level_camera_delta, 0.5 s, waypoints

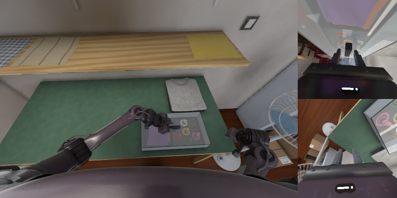R 465 674 209, 19 94 28, -82 0 57, 31. L 147 700 285, 70 71 4, -5 0 100, 42. Base. Head 0 54. Camera 821, 0 82 58, 100 0 0

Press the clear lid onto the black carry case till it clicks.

R500500500 L441447499 B500500500 E501500
